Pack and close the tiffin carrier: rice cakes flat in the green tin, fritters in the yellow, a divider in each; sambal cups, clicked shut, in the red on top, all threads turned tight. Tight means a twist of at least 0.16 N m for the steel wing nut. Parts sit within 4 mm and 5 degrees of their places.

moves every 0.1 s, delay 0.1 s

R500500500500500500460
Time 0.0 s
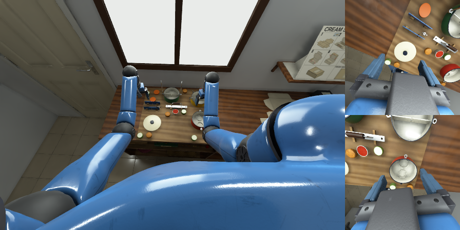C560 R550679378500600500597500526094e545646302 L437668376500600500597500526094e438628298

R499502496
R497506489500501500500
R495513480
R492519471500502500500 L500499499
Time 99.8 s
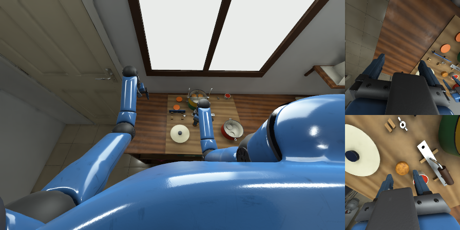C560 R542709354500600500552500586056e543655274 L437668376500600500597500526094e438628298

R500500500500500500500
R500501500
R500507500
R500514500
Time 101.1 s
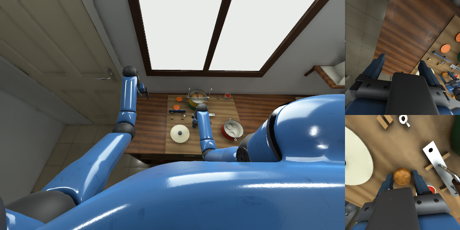C560 R542722354500600500551500586056e543655274 L437668376500600500597500526094e438628298

R500500500
hold
hold
hold
hold
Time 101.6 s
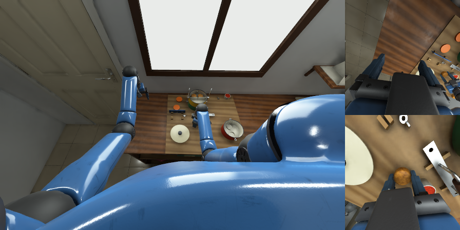C560 R542722354500600500551500586043e543655274 L437668376500600500597500526094e438628298

hold
hold
hold
R500492500
R500484500
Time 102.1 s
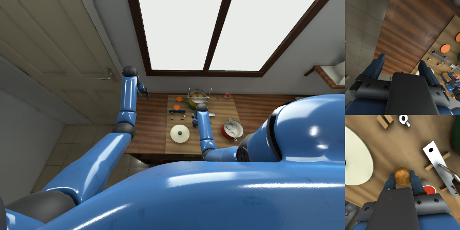C560 R542721354500600500551500586042e543655274 L437668376500600500597500526094e438628298

R501480502
R502480504
R502487504
R500495502
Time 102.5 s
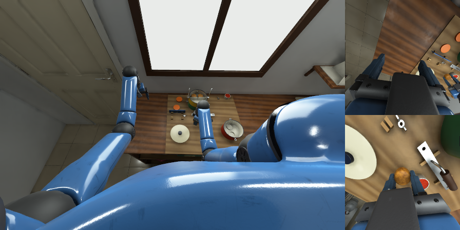C560 R542713355500600500551500586042e543655275 L437668376500600500597500526094e438628298

hold
R500500500
hold
R500499500
R501493504
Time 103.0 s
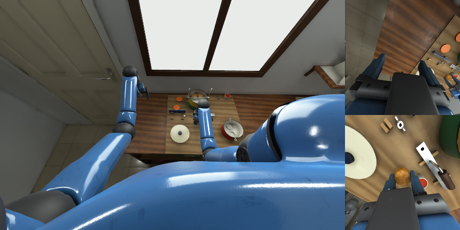C560 R542713355500600500551500586042e543654275 L437668376500600500597500526094e438628298

R504481512
R508469522
R510461529
R512460535500502500500
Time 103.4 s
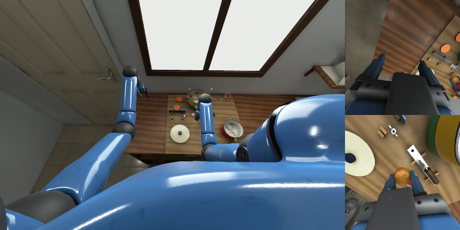C560 R545701364500600500551500586042e543653285 L437668376500600500597500526094e438628298

R513463540500505500500
R513470543500510500500
R514480545500516500500
R513489543500519500500
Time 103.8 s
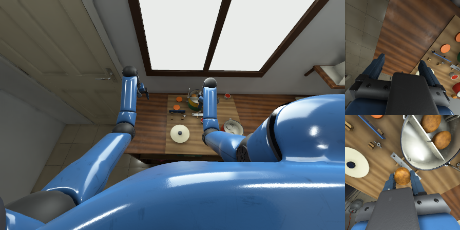C560 R551688383499600500564500577041e546645304 L437668376500600500597500526094e438628298

R511496537500518499500
R508501528500515499500
R505502518501510500500
R503500510501506500500
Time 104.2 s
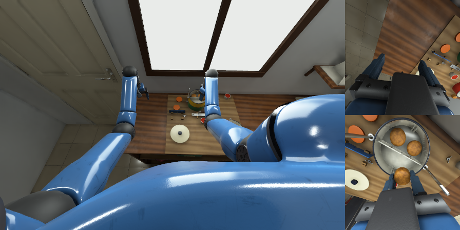C560 R555688395500600499579500561042e548637316 L437668376500600500597500526094e438628298

R501499504
hold
hold
hold
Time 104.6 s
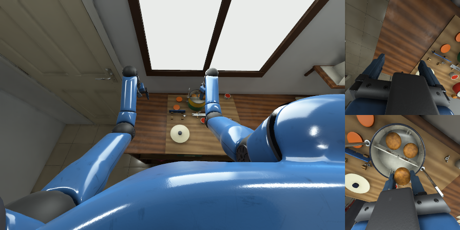C560 R555687397500600500581500559042e548636318 L437668376500600500597500526094e438628298

R499508499
R499516499
R499520499
R500522499
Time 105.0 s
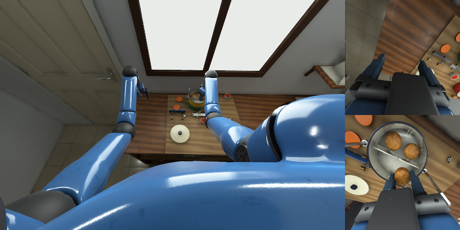C560 R555693397500600500581500559042e548636317 L437668376500600500597500526094e438628298

R500522499
R500520500
R500515501
R501510501500501500504
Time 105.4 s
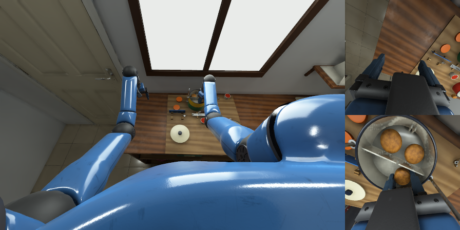C560 R555702397500600500581500559041e548636317 L437668376500600500597500526094e438628298

R501505500
hold
hold
hold
